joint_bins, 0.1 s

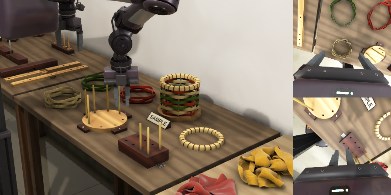R joints 87 60 -123 132 -63 -24 102, 282 -219 176, 1 0 -100, 81 -59 0, 22. L joints 100 68 -118 121 -72 -6 -23, 373 285 237, 0 0 -100, 26 -97 0, 110. Torso joints 899. Base. Camera -565 -1444 821, 56 73 -39, 79 -61 -1

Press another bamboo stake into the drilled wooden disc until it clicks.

130 147 127 125 130 130 109 51 128 128 128 128 128 128 128 255 128 128 128 128
